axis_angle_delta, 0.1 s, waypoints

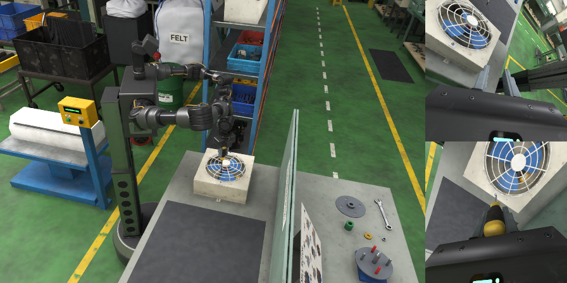R 478 -306 319, -1 3 -100, 89 46 0, 29. L 493 100 281, -39 -75 -54, -89 15 43, 30. Base. Camera 227 -1582 1363, 12 79 -60, 99 -12 4

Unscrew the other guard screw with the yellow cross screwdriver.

right position: 0.4 2.5 0.3; rotation: 0.17 0.14 -0.98 36.1; gripper: 0.0
left position: 0.0 -0.1 0.0; rotation: 0.86 -0.04 0.51 0.5
base: 0.0 0.0 0.0
